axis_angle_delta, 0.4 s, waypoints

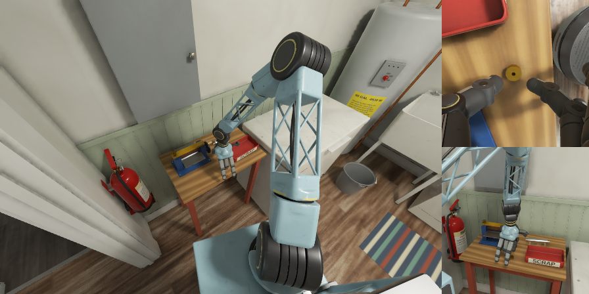R 624 0 58, 1 -1 -100, -100 -8 0, 32, tips 0 -29 176, 30 99 174, 0 26 178, -30 100 175. Camera 17 182 917, 64 -18 -75, -27 -96 0

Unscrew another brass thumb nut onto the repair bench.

position: -1.4 1.8 3.7; rotation: 0.02 0.00 -1.00 31.5; gripper: 4.2; thumb: 0.0 -0.4 0.0; index: 0.0 2.4 -1.6; middle: 0.0 0.5 0.0; ring: 0.0 2.3 -1.6
